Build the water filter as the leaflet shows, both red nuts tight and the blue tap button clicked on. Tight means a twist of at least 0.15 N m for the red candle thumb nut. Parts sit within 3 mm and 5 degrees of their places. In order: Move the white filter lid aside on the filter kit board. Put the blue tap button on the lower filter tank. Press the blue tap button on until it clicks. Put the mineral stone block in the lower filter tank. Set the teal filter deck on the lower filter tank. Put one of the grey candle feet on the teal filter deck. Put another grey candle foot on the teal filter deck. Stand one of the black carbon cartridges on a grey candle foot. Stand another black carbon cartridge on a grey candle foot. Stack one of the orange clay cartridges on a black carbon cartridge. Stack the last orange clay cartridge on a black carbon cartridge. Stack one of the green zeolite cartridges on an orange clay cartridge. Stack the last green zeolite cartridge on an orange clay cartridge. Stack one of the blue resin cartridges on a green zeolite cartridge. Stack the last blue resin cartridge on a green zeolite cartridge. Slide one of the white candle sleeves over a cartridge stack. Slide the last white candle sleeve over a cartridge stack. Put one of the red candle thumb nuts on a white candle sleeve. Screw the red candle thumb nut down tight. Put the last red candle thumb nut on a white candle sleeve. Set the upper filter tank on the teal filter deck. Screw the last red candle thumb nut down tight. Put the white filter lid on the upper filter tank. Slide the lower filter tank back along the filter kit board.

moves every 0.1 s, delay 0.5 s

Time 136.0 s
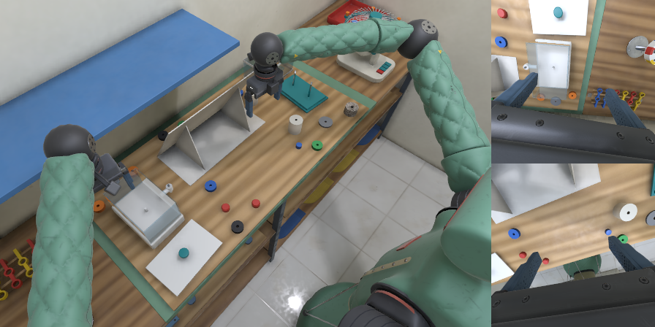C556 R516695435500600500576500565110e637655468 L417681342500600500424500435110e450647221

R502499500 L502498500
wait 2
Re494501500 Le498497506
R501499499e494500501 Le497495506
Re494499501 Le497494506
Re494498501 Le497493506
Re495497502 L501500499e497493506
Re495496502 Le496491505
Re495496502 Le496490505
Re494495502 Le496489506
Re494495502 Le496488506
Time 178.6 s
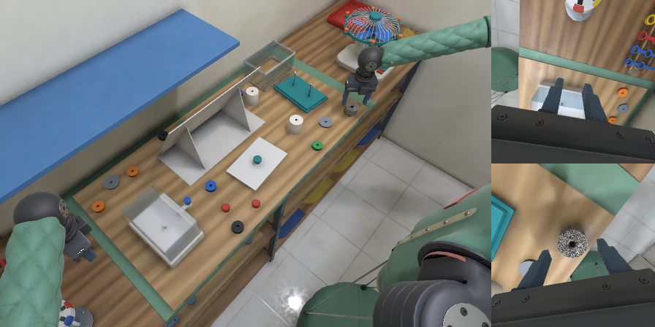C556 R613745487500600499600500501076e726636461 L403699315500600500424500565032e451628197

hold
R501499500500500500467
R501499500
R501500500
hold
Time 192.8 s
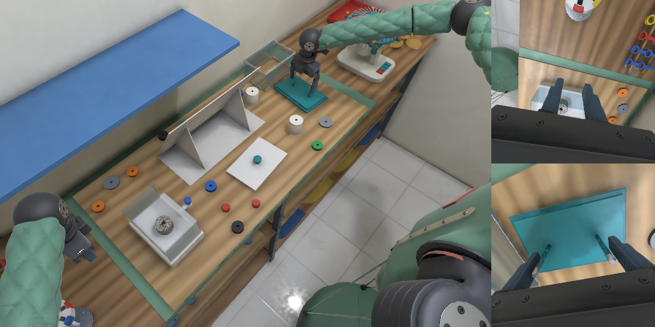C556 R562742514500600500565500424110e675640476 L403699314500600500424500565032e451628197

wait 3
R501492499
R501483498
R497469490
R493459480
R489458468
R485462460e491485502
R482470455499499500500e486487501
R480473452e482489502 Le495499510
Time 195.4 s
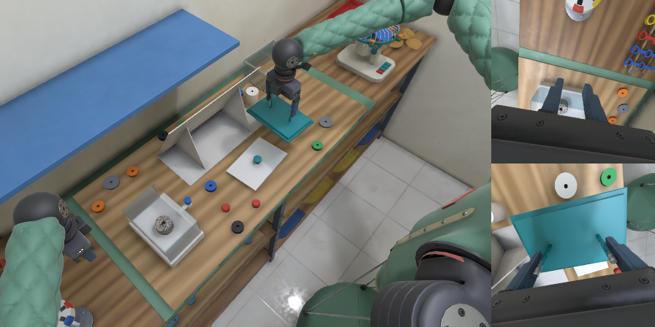C556 R530706444501600500569500428102e650623476 L403699315500600500424500565032e451627197

R459496460500499501500e442501480
R458496462500498501500
R458497463500498500500
R457496464
R456496463500499501500
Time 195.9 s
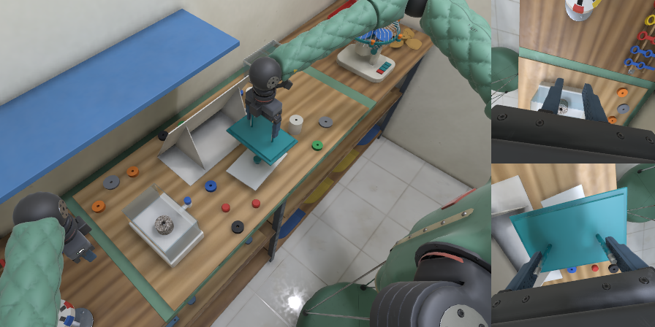C556 R512703419500600500571500430102e625622471 L403699314500600500424500565032e451627197

R457496463500498501500
R457495462e446505464
R458494463
R458494463500499501500
R459495462
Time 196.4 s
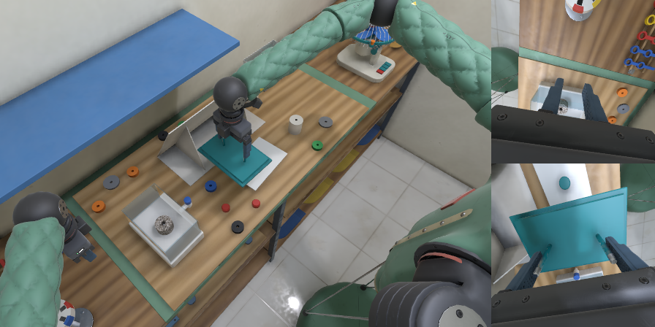C556 R489703399501600500573500431102e597622460 L403699315500600500424500565032e451627197

R458494461500499501500
R459495462
R459497461500499500500
R462499464
R466501466
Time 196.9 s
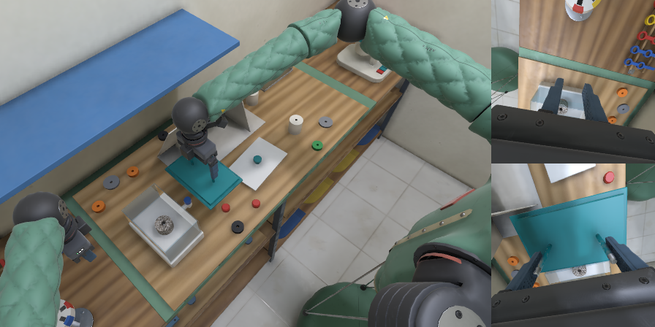C556 R466701379501600500574500433102e574623443 L403699314500600500424500565032e451627197

R476504476
R487506486
R496503497
hold
R502498501500500501500
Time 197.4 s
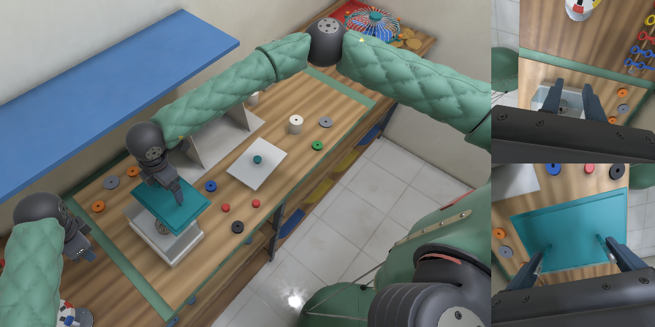C556 R443701359501600500575499434102e553626421 L403699314500600500424500565032e451627197

R502498500
hold
hold
R502502500
R502508500
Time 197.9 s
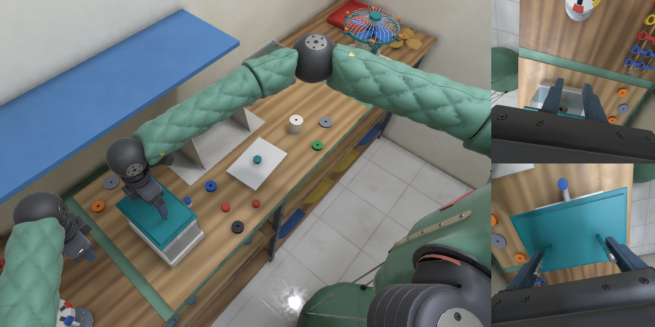C556 R436703352500600500575500434102e547629412 L403699315500600500424500565032e451627197

R502512500
R501512500501499500500
R501510500
R502506499500500500500
R502502500
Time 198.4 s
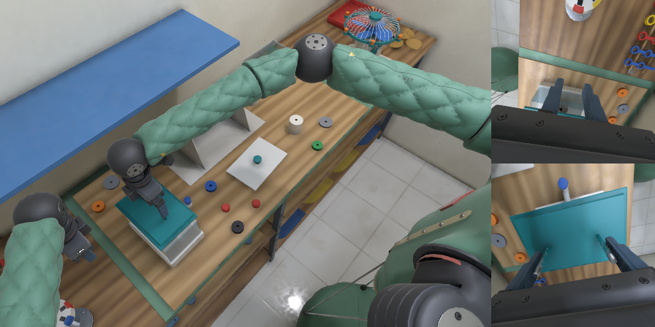C556 R436704352500600500575500434102e547629412 L403699314500600500424500565032e451627197

R501501500
hold
hold
hold
R501499500500500500510
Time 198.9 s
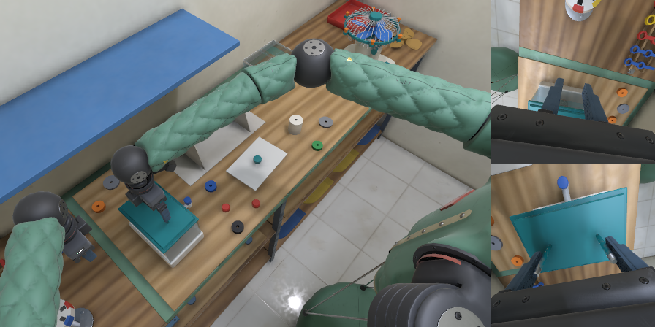C556 R436710352500600501576501435102e546632412 L403699315500600500424500565032e451627197

hold
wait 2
R502497499
R503491499
R503483500 L502496500500500500540
R503470501 L503492500500500500540
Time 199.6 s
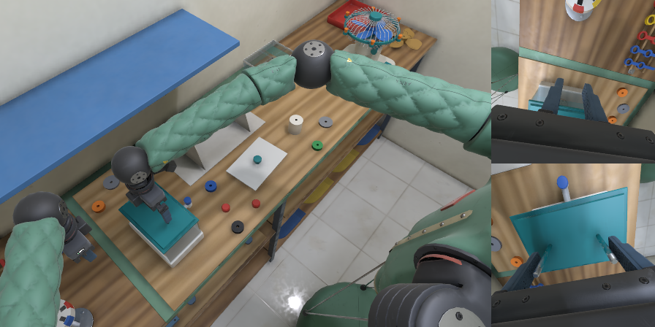C556 R436711352500600501575500434110e546633411 L403699314500600500424500565032e451627197

R504460502500500500470 L503487501500500500540
R513460509 L506485503500499500527
R525467517 L510489507
R536481526 L513505512501499499500
R543492531 L514523516502498498500
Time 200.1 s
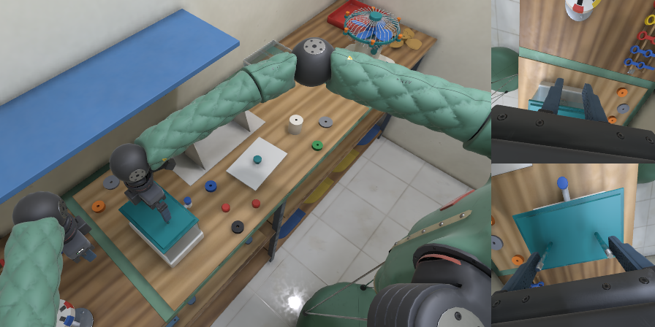C556 R436707352500600501576500434110e546631412 L403698315500600500424500565042e451627197

R547503534e531499537 L509539519503497498500
R547508534 L503545521504497497500
R545512533 L496546522505496497500
R544513531 L489544523505495497500
R546514532 L483541527505495497500e483506542
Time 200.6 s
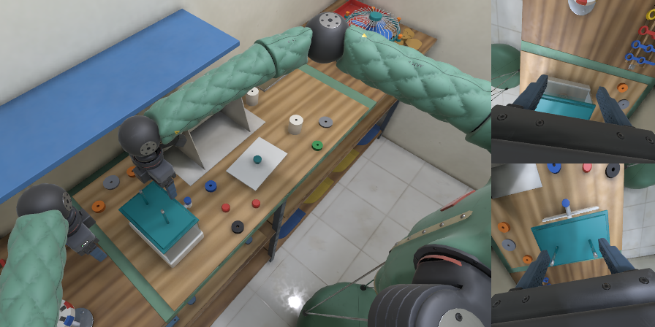C556 R447692360500600501576501435080e554621422 L407697318501600501423500564080e450626199

R546514534 L480537531506495497500e483505546
R544514534 L478530535506495497500
R544514533 L477527538506495497500
R543513534 L477521542506496497500
R544513535 L478517545506495497500e488515556
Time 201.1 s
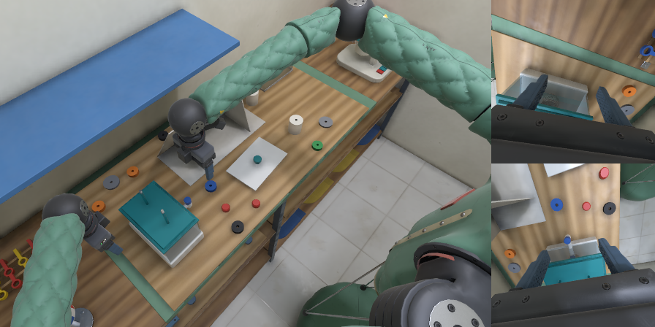C556 R470697377500600501576500435080e573620443 L405721330506599509419500559080e446629209

R543512535 L480512549506495497500e490516558
R543512536 L483509551506496498500e492518559
R544513536 L485507553505496498500e495520560
R542511536 L486503553504496499500e497519562
R543512536 L488503554504497499500e500520563
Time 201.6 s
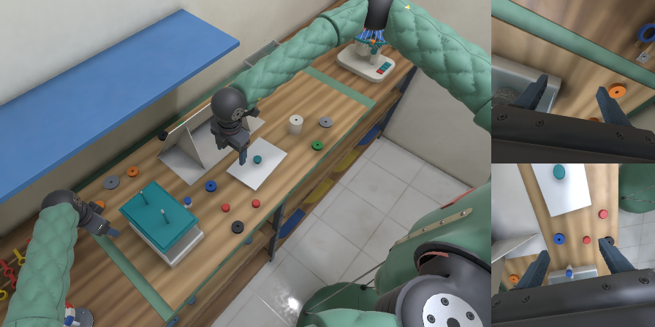C556 R492705395500600501576500435080e596623459 L393737350512597519414500552080e438634230

R543512535 L489502552503498499500e503519565
R542513534 L491503548e506519565
R542513535 L493502544501499501500e507520563
R543514534 L496504529e507520548
R544514534 L498504517e507517535
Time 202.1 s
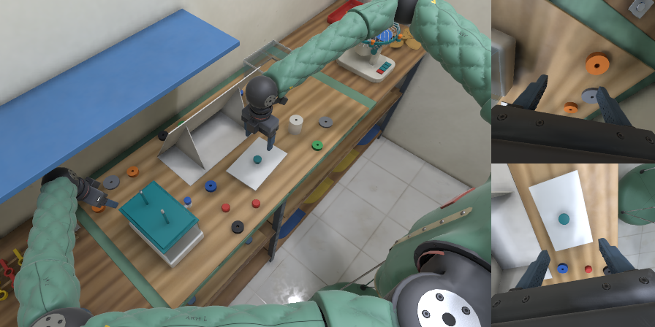C556 R514712415500600501576500434080e621626470 L383742377515595528411500545080e435640256

R543514533 L499502506e505514525
R542514533 Le504510519
R542514534
R543515535e542507499 L502498500
R543517534e539507497
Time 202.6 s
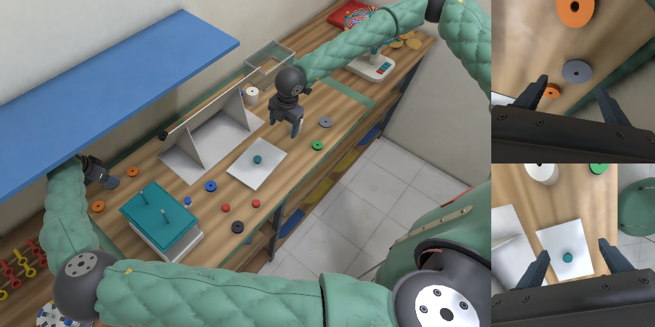C556 R536720433500600500576500435080e647629476 L379745398515594530410500543080e437646280

R542517533e537506496
R543517533
R542517532
R539518530
R536518528500500500500
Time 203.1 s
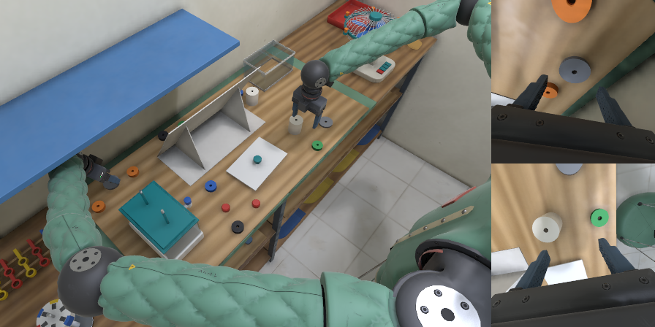C556 R558729451500600500576500435080e673632476 L379746400514594531410500543080e437648283

R525514519e511504497
R515511511
R506505504
hold
hold
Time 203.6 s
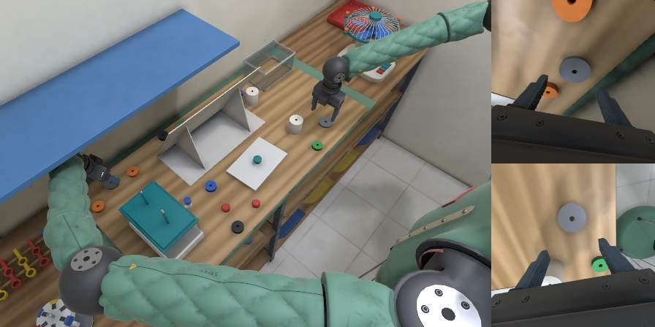C556 R579739468500600500576500435080e695635472 L379746400514594531410500543080e437648283

hold
hold
hold
L500498498
hold
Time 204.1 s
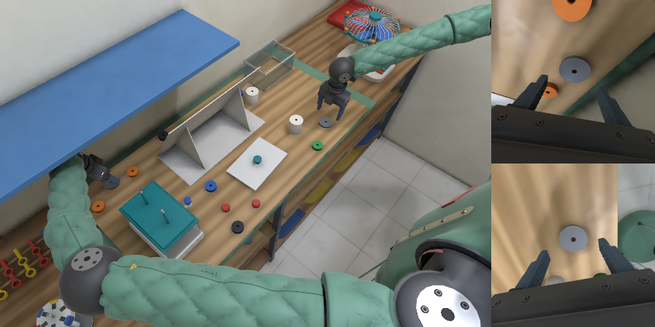C556 R584743473500600500576500435080e701636471 L379746400514594531410500543080e437648283

L500498498
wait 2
L501502499
L501507499
L501514500
L501517500e506516523
L501515499
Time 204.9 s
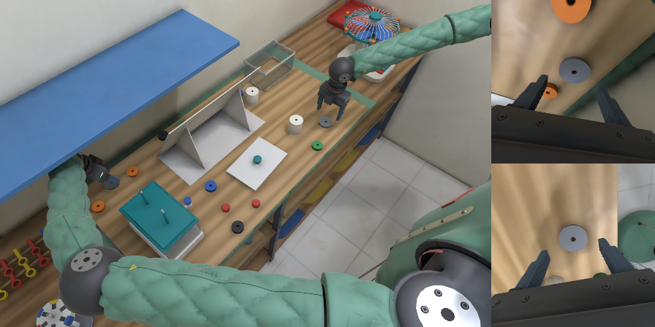C556 R584743473500600500576500435080e701636471 L378746399514594531410500543080e437648283

L501510498500500500500
hold
L501499499
L501497499500500500467
L501498499
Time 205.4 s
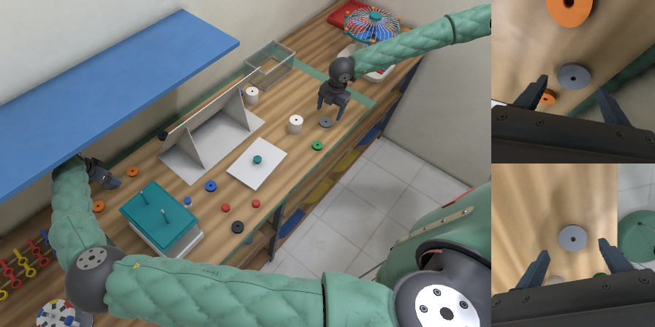C556 R584743473500600500576500435080e701636471 L378752400515594531410500543080e438651285

hold
hold
hold
L501499499
hold
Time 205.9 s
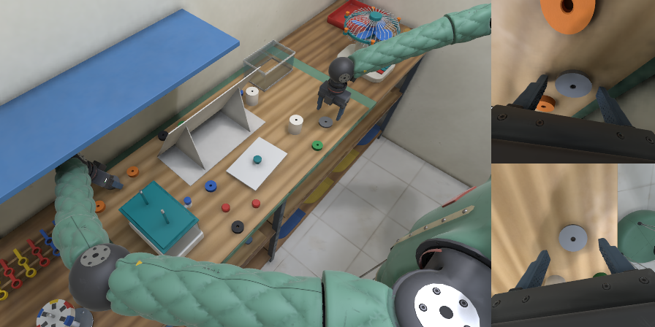C556 R584743473500600500576500435080e701636471 L378755399515594531410500543080e438653286

hold
L500494500502500502500
L500488500504500504500
L502482499508500508500
L506477499511500512500
L514471496512500514500e494483468
L522464495513501514500e495476465
L530461492511501511500e497477465
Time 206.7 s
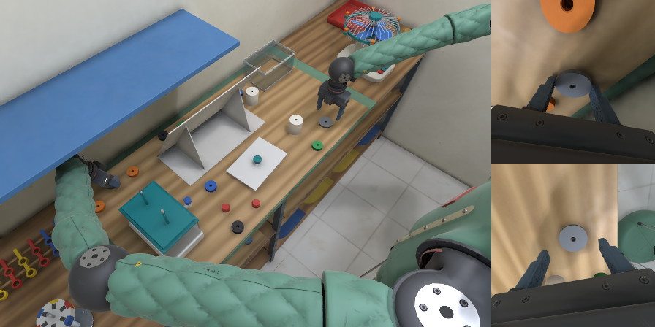C556 R584743473500600500576500435080e701636471 L378754400513594532410498543057e438653285

L536460490509500508500e499477467
L540461488507500507500
L542462487505500505500
L543463486503500503500
L543464486502501502500
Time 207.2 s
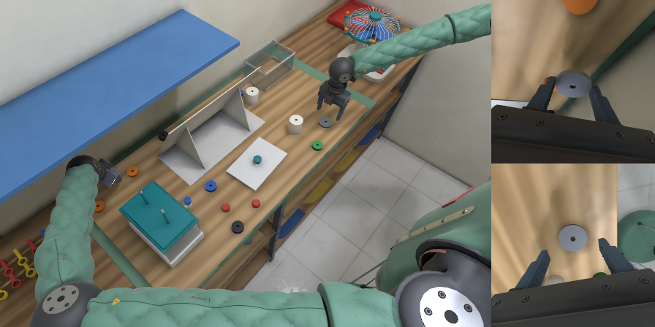C556 R584743472500600500576500434080e701636471 L385740399493586550414470541057e435642266

L543465485e503490481
L543467484e503490484
Re495505502 L543467484499500499500e503491485
L544467483e504492484
L544469482498500498500e504493486
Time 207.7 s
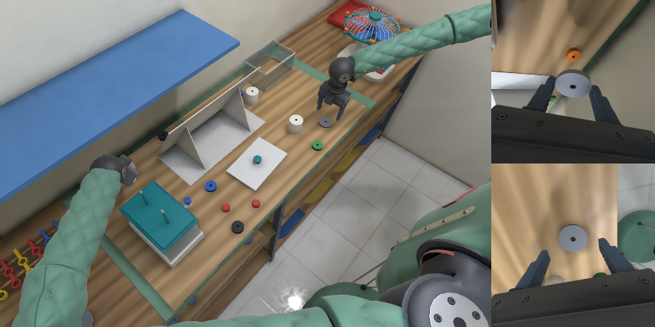C556 R584743472500600500576500435080e700636471 L406720392485580558417457536057e436629245

L544466481498500497500e504491486
L544467480497500497500e504491488
L544468478497500497500e504493487
L543469476496500496500e504495487
L540468474495501495500e505491488
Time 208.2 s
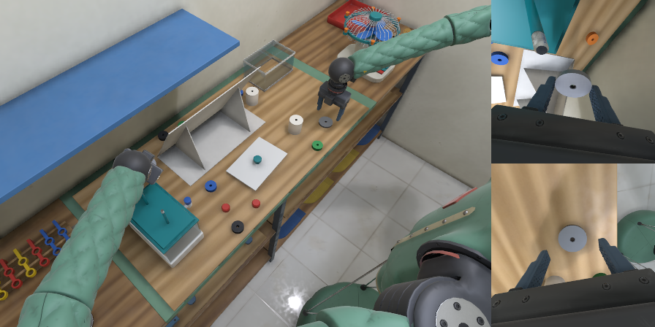C556 R584743472500600500576500435080e701637471 L428704384485580558417457537057e439624231

L538470469494501493500e506494484
L534470465493500492500e507497480
L523474462492500491500e508499479
L510482460491500490500e509502479
L491492464490501489500e507504483
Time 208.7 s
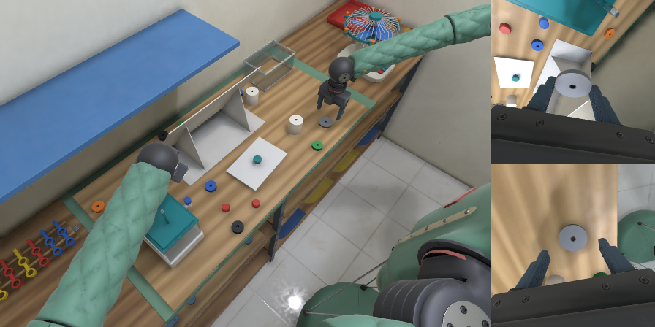C556 R584743472500600500576500435080e700636471 L450687373489583554415464538057e442620219

L473501472490501490500e503504492
L459511486492500491500e498500504
L453516499494500494500
L451518511495500496500
L456519518497500498500
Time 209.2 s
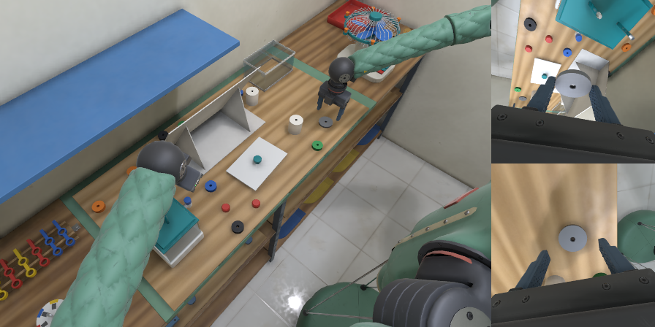C556 R584743472500600500576500435080e700637471 L462675354502590543411482542057e448620206

L461522521498499499500
L467522520
L479518515
L489514508e493500520
L497507502e496497512
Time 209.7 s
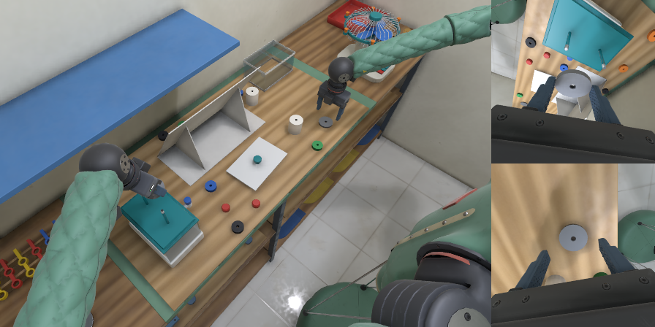C556 R584743473500600500576500434080e700637471 L439683352514594532410499544057e447620207

hold
hold
hold
hold
hold
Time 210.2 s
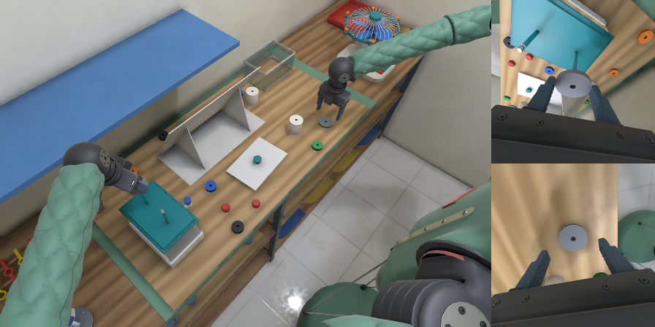C556 R584743472500600500576500435080e701637471 L426693359515594531410500543057e442621218

L502499501
hold
L502499500
hold
hold
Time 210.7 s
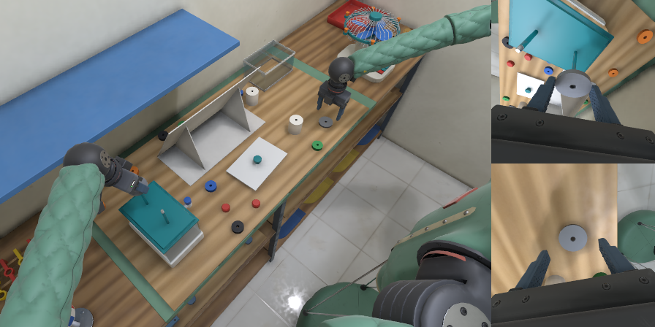C556 R584743472500600500576500435080e701637471 L426693359515594531410500543057e442620219

hold
R501505500 L502503499
R501512500 L502509499
R501522499 L502512499
R501527499e487512503 L501512499
R502523500e487510503 L501515499
R501515500500500501467e488505503 L502519499
R501507499e491505502 L502527499
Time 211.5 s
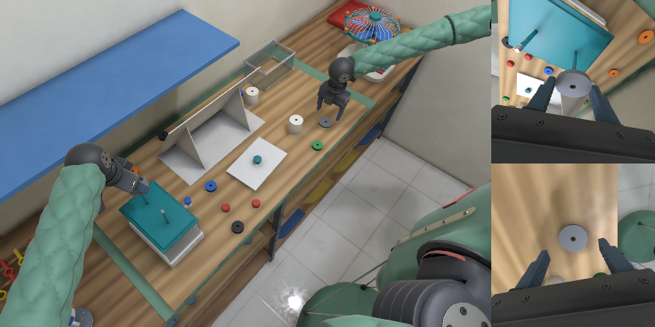C556 R584743473500600500576500435080e700637471 L427694359515594531410500543057e442620219

L501531500
L501530500
L501525499
R501500500 L501517499
L501510499500500500516
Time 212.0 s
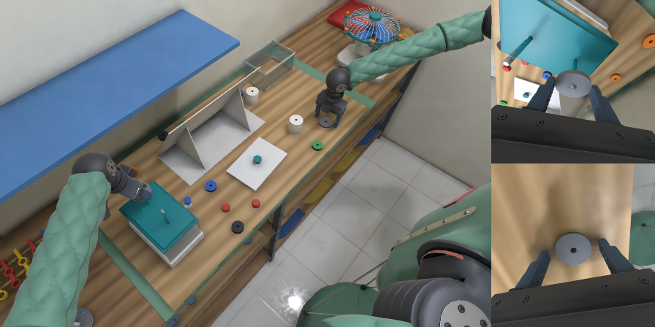C556 R584755473500600500576500435080e697641472 L427703359515594531410500543057e442623220

L501503500
hold
hold
hold
hold
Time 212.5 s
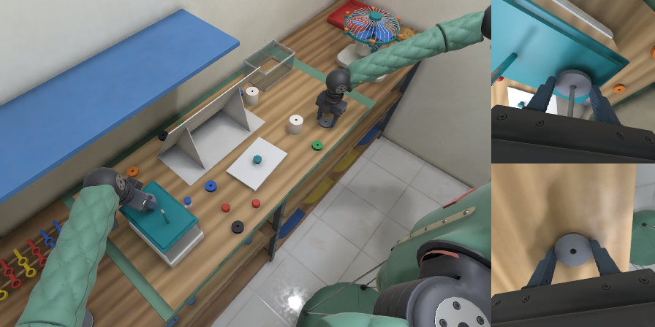C556 R584755472500600500576500435056e697641472 L427717359515594531410500543057e441626223

R501493499 L502492499e498496508
R500485497 L502484499e499495505
R494474490 L501470500e500491502
R487467482 L501459499e500492502
R478464474 L500455497e501489499
R472466467 L498458492499500500500
R469470463e464491508 L491464480497500501500
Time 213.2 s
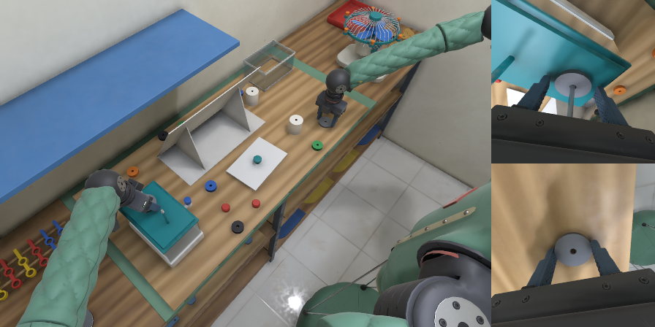C556 R584755472500600500576500435056e697641472 L427718359515594531410500543073e440626223

R467471461 L484468467494500503500
R466473460 L479475456492500504500
R467475459 L478481452490500504500
R468476462e454493505 L476484452490500505500e503501496
R467477461e451492503 L474483452489500505500e506497487
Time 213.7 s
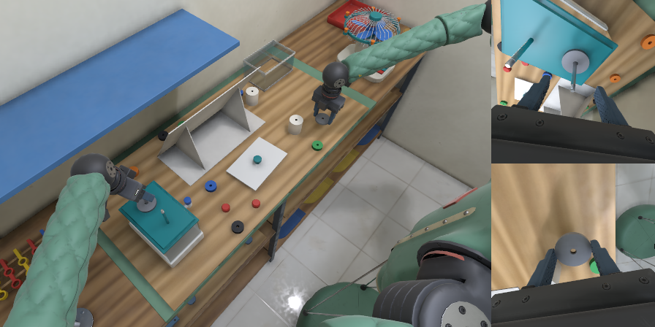C556 R575739462500600500576501435056e692636473 L426699358515594530410500543073e442622219

R467477462e450493502 L474483453490500505500e503496497
R466477461e449494500 L473483454490501505500e505501489
R467477462e449493498 L474485457492500505500e505505489
R466476463e448492496 L478487461494500503500e504504492
R464476464e446493494 L484490471496500502500e503502495
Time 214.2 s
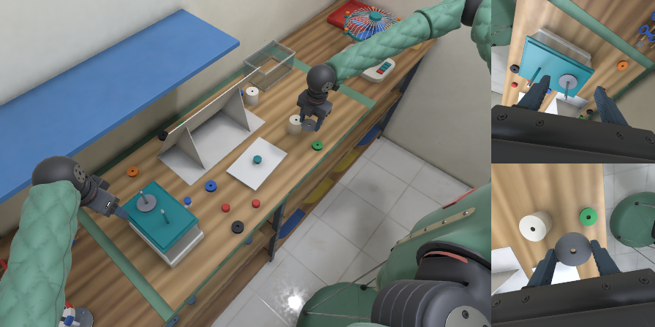C556 R558726441500600500576500435056e673631476 L415687336508598516410500543073e447622206

R462477466e446494491 L491493483e500498500
R460481466e444495489 L497496493e498498504
R459484466e442498486
R458485466e443499484
R459487466e442498480 L502498500
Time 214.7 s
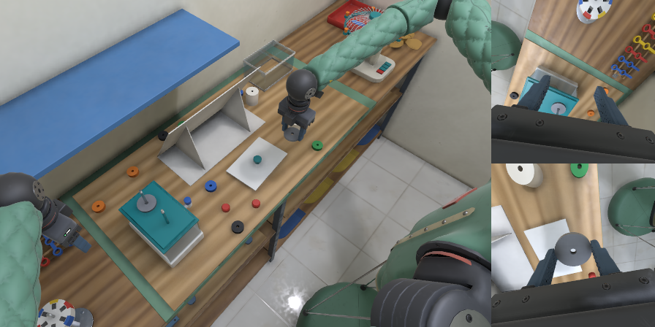C556 R539714421500600500576500435056e648626476 L401680313501600502410500544073e452624196

R458488464e443498478
R457487464
R458488465
R458488464
R459490465
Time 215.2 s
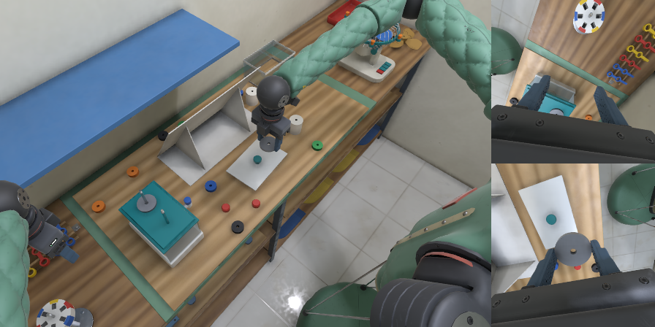C556 R517705403500600500576500435056e621622470 L398679309500600500410500544073e453624194

R459490465
R458490464e449501464
R458489463
R458490464
R458492465
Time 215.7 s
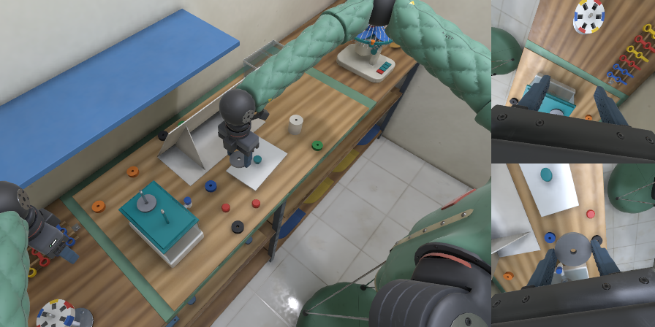C556 R494699384500600500576500435056e595620458 L398679308500600500410500544073e453624194

R458492464
R459492464
R460494465
R464497469
R475501478
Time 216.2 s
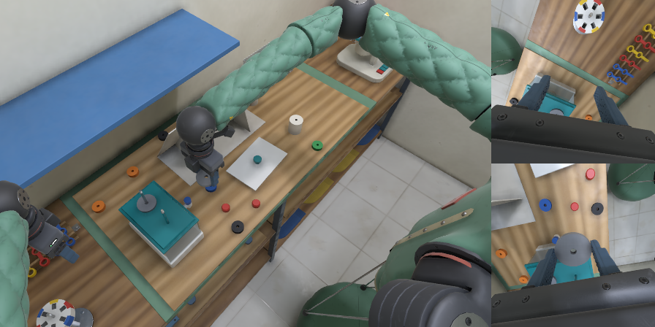C556 R471695366500600500576500435056e572619441 L398679308500600500410500544073e453624194

R486502487
R495501496
hold
R502499501
hold
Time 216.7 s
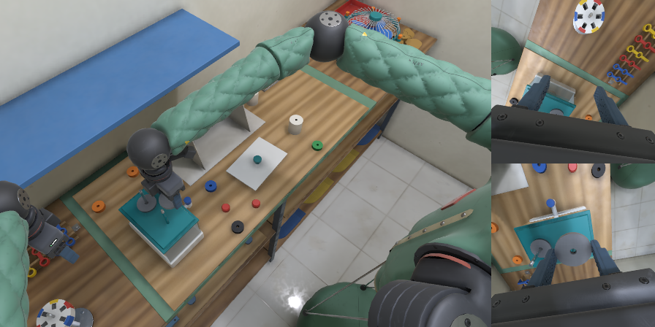C556 R449693347500600500576500435056e553621420 L398679309500600500410500544073e453624194

hold
hold
R502503500
R501509500
R501512500
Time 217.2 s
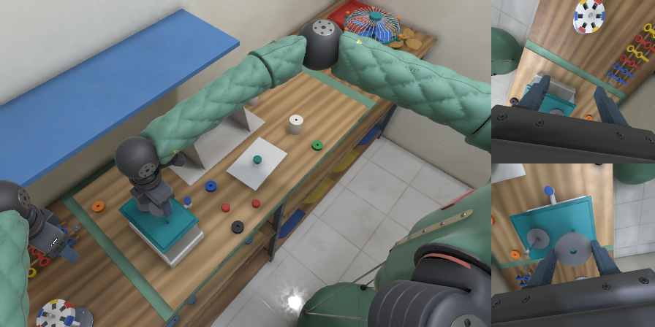C556 R445694344500600500576500435056e550622416 L398679309500600500410500544073e453623194

R502512500
R502515500
R502519500
R502527500
R502532500
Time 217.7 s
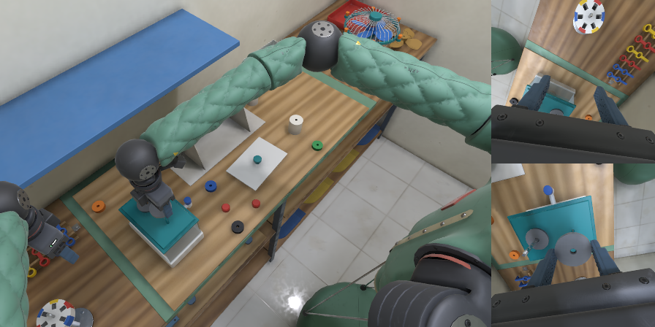C556 R445696344500600500576500435056e549623416 L398679308500600500410500544073e453624194

R502531499
R501525500 L502498500
R501517500
R502511499500500500517
hold
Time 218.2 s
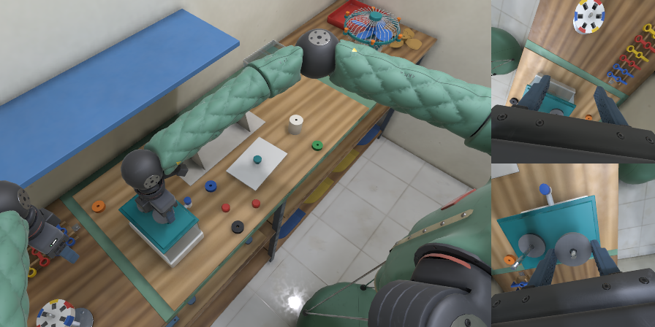C556 R445706344500600500576500435056e549629415 L398679309500600500410500544073e453623194

hold
hold
hold
hold
hold
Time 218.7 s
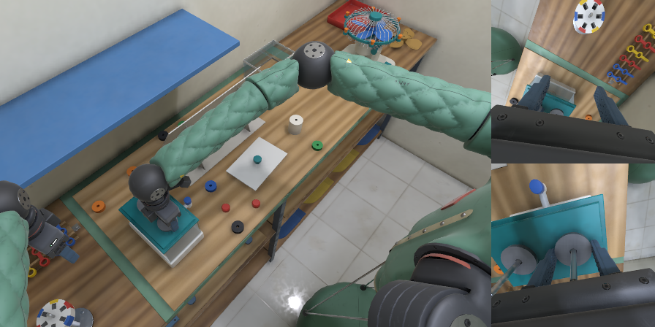C556 R445719344500600500576500435056e548636414 L398679309500600500410500544073e453624194

hold
R502498501
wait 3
R502491499 L505495496500500500487
R502482500 L509492490
R502468500 L515493481501500501500
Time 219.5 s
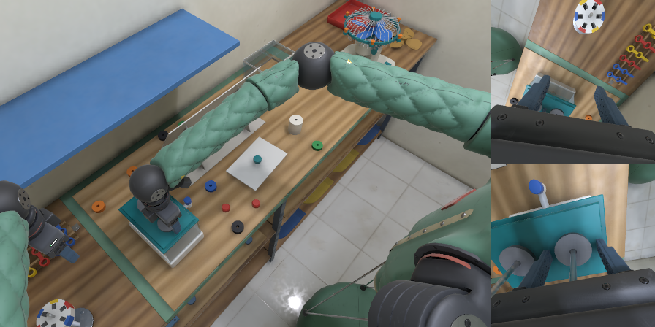C556 R445719344500600500576500435073e548636414 L398679309500600500410500544073e453624194

R502459500 L520497474
R504458500 L518503473501500502500
R507465502 L512510477502500502500
R518481509 L502521486503500503500
R529497516 L492531496503500503500
R540511519 L483538510503500503500
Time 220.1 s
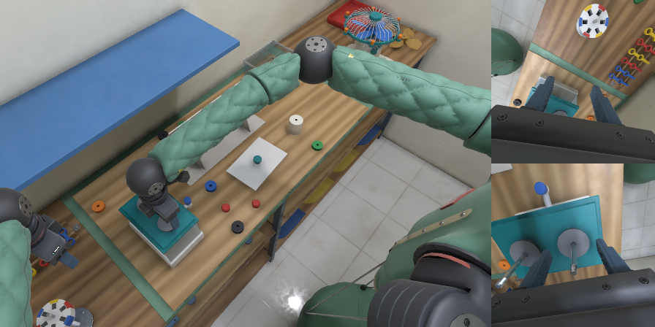C556 R445710344500600500576500435073e548632415 L402677303499600501410499544060e456626189

R546520520500501500491e522507528 L477540520504500503500
R549525519 L474538527506499503500
R548527515 L474536530507499503500
R546531507 L477534534508499503500e478489537
R543535500 L479532538509499502500e476489541
